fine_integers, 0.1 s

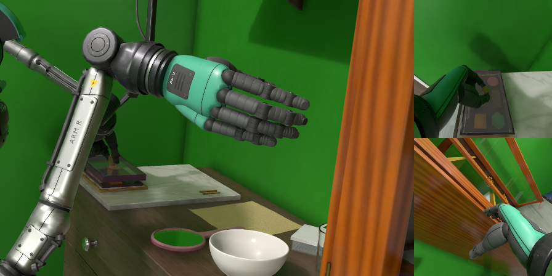R 487 -360 1190, 98 5 -18, 4 -100 -3, 96, tips 15 -12 123, 21 106 124, 4 106 125, -13 107 122, -28 104 102. L 335 568 855, 43 32 -84, 59 -81 0, 7, tips 15 -32 125, 16 -63 125, 6 -45 63, -11 -43 56, -22 -42 51. Base. Camera 260 -1123 1312, 18 96 -22, 98 -16 10
48658,-36014,118999,-23787,-233,-19752,9600,1494,-1203,12306,2112,10565,12424,394,10633,12532,-1255,10669,12163,-2815,10436,10223,33452,56833,85543,-27154,-8908,-7877,704,1521,-3174,12457,1574,-6283,12497,641,-4472,6250,-1050,-4292,5599,-2222,-4223,5061,0,0,0

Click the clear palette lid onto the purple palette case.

48665,-36028,118998,-23785,-231,-19754,9600,1492,-1200,12307,2112,10562,12425,393,10631,12533,-1256,10666,12164,-2815,10434,10224,33460,56835,85586,-27157,-8907,-7888,0,1645,-4446,12067,1727,-5156,12126,638,-4474,6243,-1071,-4314,5601,-2166,-4176,5098,2,-6,-3
